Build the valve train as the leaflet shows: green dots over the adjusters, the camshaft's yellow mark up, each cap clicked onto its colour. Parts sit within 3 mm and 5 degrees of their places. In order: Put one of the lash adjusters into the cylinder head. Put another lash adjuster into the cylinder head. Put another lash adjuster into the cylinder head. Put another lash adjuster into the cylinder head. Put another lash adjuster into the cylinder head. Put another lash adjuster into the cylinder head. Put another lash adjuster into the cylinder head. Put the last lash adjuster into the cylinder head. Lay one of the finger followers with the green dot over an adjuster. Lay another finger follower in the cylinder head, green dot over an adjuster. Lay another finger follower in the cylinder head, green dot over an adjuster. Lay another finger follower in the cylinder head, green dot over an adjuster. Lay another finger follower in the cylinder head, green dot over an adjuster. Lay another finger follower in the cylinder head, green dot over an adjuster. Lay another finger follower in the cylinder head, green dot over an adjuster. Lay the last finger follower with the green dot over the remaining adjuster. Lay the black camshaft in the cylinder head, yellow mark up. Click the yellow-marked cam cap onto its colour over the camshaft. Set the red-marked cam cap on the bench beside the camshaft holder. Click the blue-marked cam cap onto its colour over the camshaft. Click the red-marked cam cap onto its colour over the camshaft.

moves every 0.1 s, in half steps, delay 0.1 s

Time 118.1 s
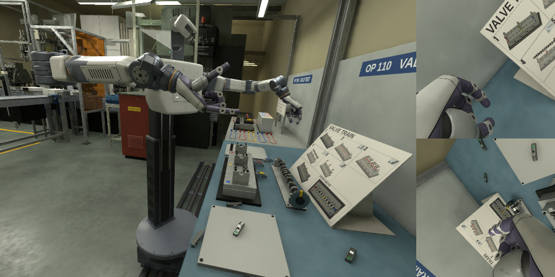C516 R516498375592461492540592501072t515488623i515605624m506544574r490540566l479539560e385495405 L620539511500600500412500547000t516452621i521420625m506457574r490460566l478461559e575499603

R524486454635540441500
R525492455627536444500
R527504459615532451500
R528512465606530459500e540518486
R530528473598528465500e543524486
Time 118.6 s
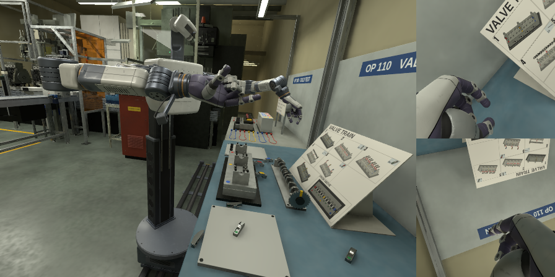C516 R521498362561470427579533552072t515488623i515605624m506544574r490540566l479539560e392499402 L620539511500600500412500547000t516452621i521420625m506457574r490460566l478461559e575499603

R531542482595526472500e544530488
R531554489591524477500e545530490
R527564498591524481500e546528491
R520572502588526488500e541532494
R512574505585528494500e535526496
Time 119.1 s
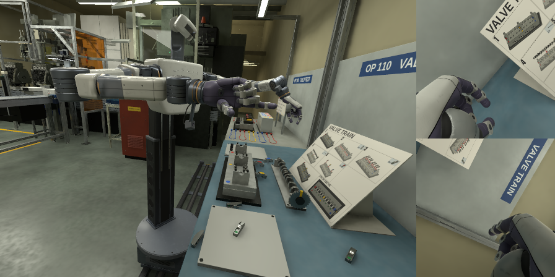C516 R527513359542525413590479537072t515488623i515605624m506544574r490540566l479539560e403506399 L620539511500600500412500547000t516452621i521420625m506457574r490460566l478461559e575499603

R502574503581528499500e531526498
R489566502577528501500e521520499
R476560498572530504500e514518501
R463552492567530507500e504514502
R452544489561530508500e495510503
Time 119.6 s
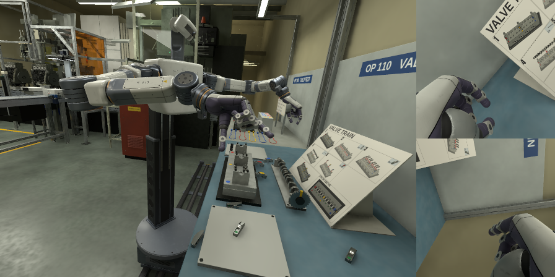C516 R523531360522574436595469497072t515488623i515605624m506544574r490540566l479539560e407511399 L620539511500600500412500547000t516452621i521420625m506457574r490460566l478461559e575499603

R442532485557528510500e490508503
R436522486553526511500e488504503
R435512485547522509500e483500503
R435506487543520510500e483498503
R436500489540518509500e483496503
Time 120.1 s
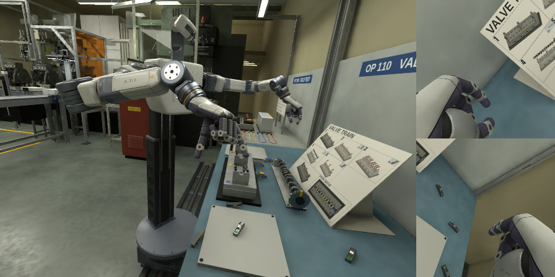C516 R507537358506595470593484467072t515488623i515605624m506544574r490540566l479539560e404512400 L620539511500600500412500547000t516452621i521420625m506457574r490460566l478461559e575499603

R441494495535514507500e483496503
R447490496531510505500e483496503
R455490499525506504500e483494503
R462490499523506503500e488496503
R470492501517504502500e489496502
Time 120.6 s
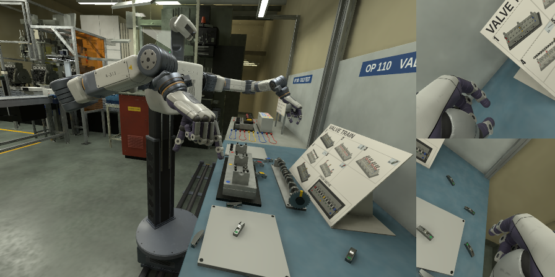C516 R496535358501600492590496458072t515488623i515605624m506544574r490540566l479539560e401511401 L620539511500600500412500547000t516452621i521420625m506457574r490460566l478461559e575499603

R480492502513502502500e494500501
R487494501
R496496500503500501500
hold
hold
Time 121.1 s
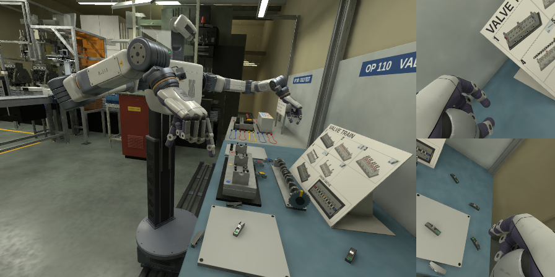C516 R492534359500600500590500456072t515488623i515605624m506544574r490540566l479539560e399510401 L620539511500600500412500547000t516452621i521420625m506457574r490460566l478461559e575499603

R504500500498498501500t500502501i500496501
R510500497497494502500t500512502i500483502
R516510495493488504500t500512501
R519524496489480504500t500513500i500494500
R517540497484472505500t500507500i500497500
R513550499481464507500
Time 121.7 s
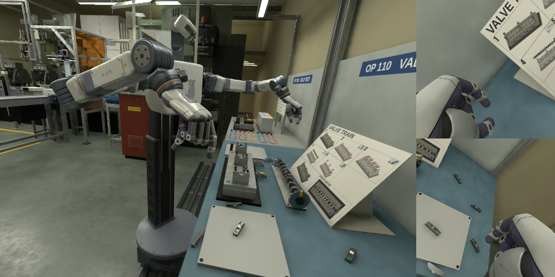C516 R495536358498600496593500463052t515500626i515590626m506544574r490540566l479539560e401511401 L620539511500600500412500547000t516452621i521420625m506457574r490460566l478461559e575499603

R512558500475458505500t500497499i500499500
R510562501473452505500t500505501i501490500m500500499r500500499l500500499
R505562501470450501500t500503500i500499500m500500499r500501500
R502560503471448498500t500509500i500493500m500500499r500500499
R499558503470448497500t500499499i500505500m500500501r500500501
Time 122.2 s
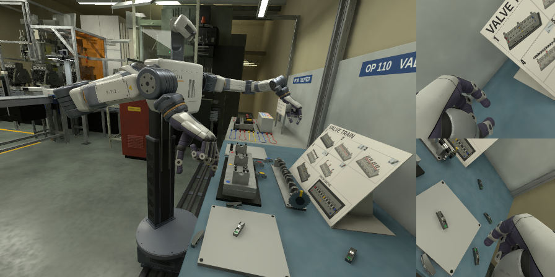C516 R498550357500596473600500501043t515506625i515584626m506544574r490540566l478539559e400517402 L620539511500600500412500547000t516452621i521420625m506457574r490460566l478461559e575499603

R499558503471448494500m500500501
R498556501470450492500l500500501
R498558501472450491500
R496558500472450488500
R496560500475448485500l501500500
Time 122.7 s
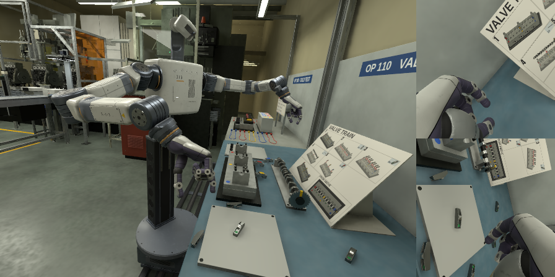C516 R498564357521587455591500542046t515505624i515588626m506544574r490540567l478539560e396523405 L620539511500600500412500547000t516452621i521420625m506457574r490460566l478461559e575499603

R495560499475448482500
R496562500477448481500
R495566499479448480500
R496568498479450480500
R498564497483456480500
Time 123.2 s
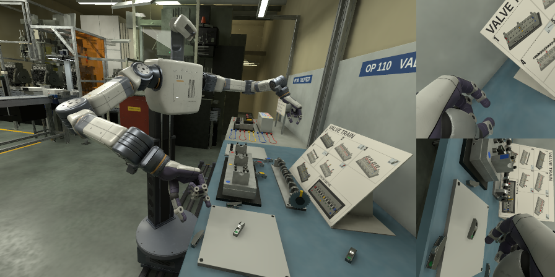C516 R498578357552573456565499576046t515505624i515588626m506544574r490540567l479539560e398534410 L620539511500600500412500547000t516452621i521420625m506457574r490460566l478461559e575499603

R498560497487462482500
R496550498490472487500e538522505
R497538499493482492500
R500522500
R501514502
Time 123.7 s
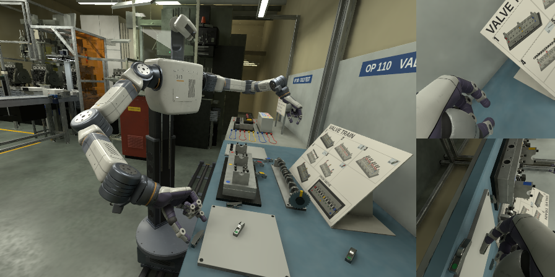C516 R498590357570562465545500589046t515505624i515588626m506544574r490540567l479539560e406540411 L620539511500600500412500547000t516452621i521420625m506457574r490460566l478461559e575499603

R500506500500500500500
hold
hold
hold
R504502500498498497500
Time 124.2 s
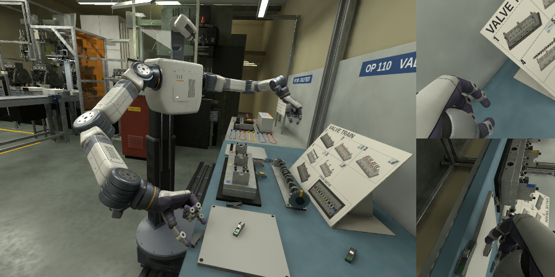C516 R498591357571562465545500590046t515505624i515588626m506544574r490540567l479539560e406540411 L620539511500600500412500547000t516452621i521420625m506457574r490460566l478461559e575499603

R509504499497498495500
R509508499
R503510498
R501512497
R500514500
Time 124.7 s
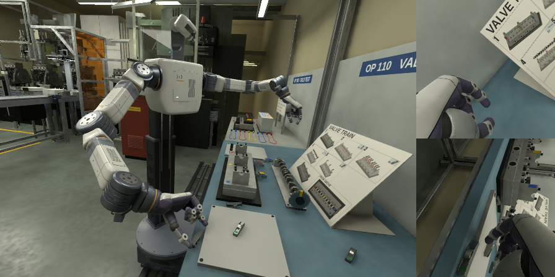C516 R499592357572560465544500590046t515505624i515588626m506544574r490540567l479539560e408541412 L620539511500600500412500547000t516452621i521420625m506457574r490460566l478461559e575499603

R500512500
R500510500
R500506500
hold
R499502498
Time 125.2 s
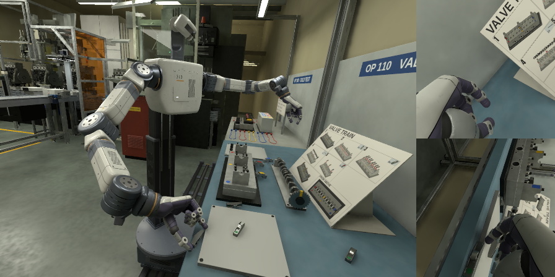C516 R499595357572560465544500590046t515505624i515588626m506544574r490540567l479539560e410542412 L620539511500600500412500547000t516452621i521420625m506457574r490460566l478461559e575499603

R498502497
R498502497500498500500
Ri500499500
hold
R500500500500500500500
hold
R499504498
R499512498
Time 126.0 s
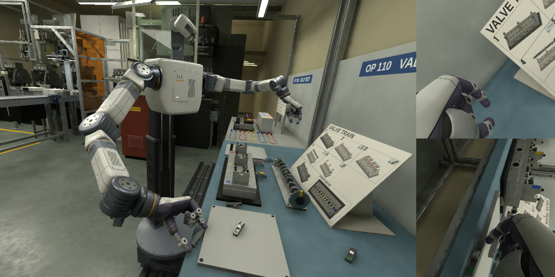C516 R499595357573559466543499590046t515505624i515589625m506544574r490540567l479539560e410542412 L620539511500600500412500547000t516452621i521420625m506457574r490460566l478461559e575499603

R498516501
Ri502498500
hold
Ri504498500
R500512500
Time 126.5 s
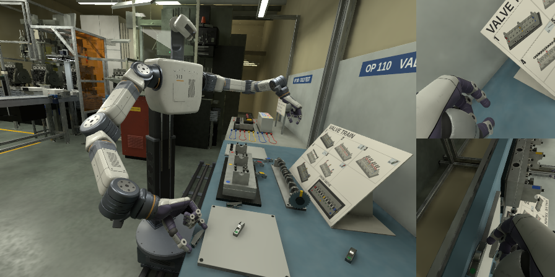C516 R499596357573559466543498590046t515505624i512589624m506544574r490540567l479539560e411543412 L620539512500600500412500547000t516452621i521420625m506457574r490460566l478461559e575499603

Rt500505500i504493500
Ri503492501
hold
Rt500504500
Rt500504500
hold
Rt500503500
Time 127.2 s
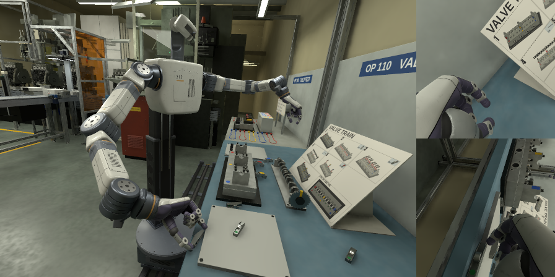C516 R499596357574559466543498590038t515512624i512587625m506544574r490540567l479539560e411543412 L620539512500600500412500547000t516452621i521420625m506457574r490460566l478461559e575499603

Rt500503500
Ri503499501
Rt500503500
hold
Rt500503500i503500500
Rt500501500i503496501m500500499r500500499
Rt500506499i503490500m500500497r500500497l500500498
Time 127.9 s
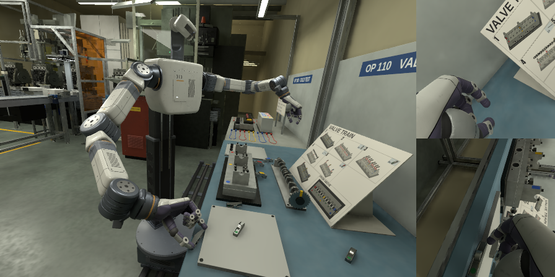C516 R499596356573559466543498590034t515517624i512589625m506544574r490540566l479539560e411543412 L620539512500600500412500547000t516452621i521420625m506457574r490460566l478461559e575499603

Rt501512498i504484500
Rt501512498i504483500m500500497r500500497l501500497
R501510497t501511498i504483499m500500497r500500497
R500504496m500500497r500500497l501501497
R501492497i504483499m500500497r500500497
